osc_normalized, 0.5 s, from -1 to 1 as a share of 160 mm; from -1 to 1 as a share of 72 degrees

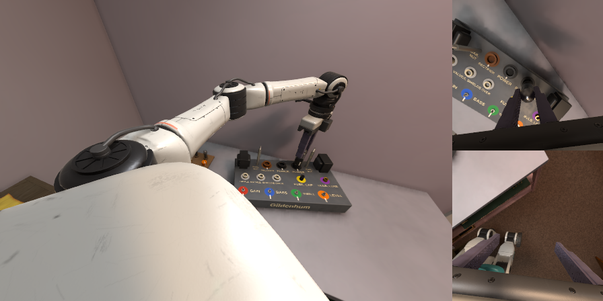R 330 -260 1092, 0 0 -100, 0 -100 0, 128. L 594 336 942, 0 0 -100, 98 21 0, 30. Base. Head 62 40. Camera 110 75 1335, 36 68 -64, 88 -47 0

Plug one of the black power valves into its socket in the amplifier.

[0.000, 0.000, 0.000, 0.000, 0.000, 0.000, -1.00, -0.002, 0.005, -0.099, 0.000, 0.000, 0.000, 1.00, 0.000, 0.000, 0.000, 0.000, 0.000]
